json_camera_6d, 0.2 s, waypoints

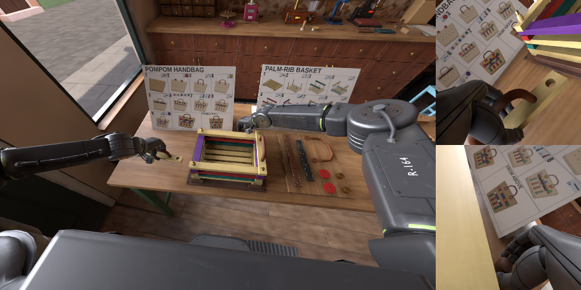R 123 -63 729, 0 60 80, -56 -66 50, 21, tips 13 23 104, 18 56 106, 3 56 105, -11 51 102, -23 52 92. L -243 40 614, 0 60 80, -30 76 -57, 22, tips 14 -21 104, 18 -56 105, 3 -56 105, -11 -54 103, -23 -53 92. Base. Camera 573, 0 -60 -80
{"right": {"position": [0.123, -0.063, 0.729], "rotation": [-0.826, 0.452, -0.336, -0.564, -0.660, 0.497], "gripper": 0.021, "thumb": [0.013, 0.023, 0.104], "index": [0.018, 0.056, 0.106], "middle": [0.003, 0.056, 0.105], "ring": [-0.011, 0.051, 0.102], "little": [-0.023, 0.052, 0.092]}, "left": {"position": [-0.243, 0.040, 0.614], "rotation": [0.953, 0.244, -0.179, -0.303, 0.763, -0.572], "gripper": 0.022, "thumb": [0.014, -0.021, 0.104], "index": [0.018, -0.056, 0.105], "middle": [0.003, -0.056, 0.105], "ring": [-0.011, -0.054, 0.103], "little": [-0.023, -0.053, 0.092]}, "base": [0.000, 0.000, 0.000]}

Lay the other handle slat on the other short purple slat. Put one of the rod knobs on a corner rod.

{"right": {"position": [0.123, -0.063, 0.730], "rotation": [-0.832, 0.444, -0.334, -0.555, -0.663, 0.502], "gripper": 0.006, "thumb": [0.014, 0.033, 0.101], "index": [0.018, 0.051, 0.104], "middle": [0.003, 0.052, 0.104], "ring": [-0.011, 0.051, 0.102], "little": [-0.023, 0.053, 0.092]}, "left": {"position": [-0.203, -0.014, 0.544], "rotation": [0.614, 0.632, -0.473, -0.790, 0.490, -0.369], "gripper": 0.008, "thumb": [0.014, -0.032, 0.101], "index": [0.018, -0.051, 0.104], "middle": [0.004, -0.054, 0.104], "ring": [-0.010, -0.050, 0.102], "little": [-0.024, -0.053, 0.092]}, "base": [0.000, 0.000, 0.000]}
